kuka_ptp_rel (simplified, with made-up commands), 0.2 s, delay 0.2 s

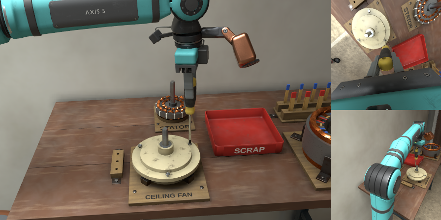R joints -29 8 81 -1 88 24, 672 329 228, 6 0 -100, -9 100 0, 31. Camera 841 -394 639, -26 80 -53, 95 30 -3

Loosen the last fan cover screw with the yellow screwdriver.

PTP_REL {A1 0.39, A2 0.15, A3 -0.20, A4 1.23, A5 0.49, A6 -23.76}
GRIP(21.7)
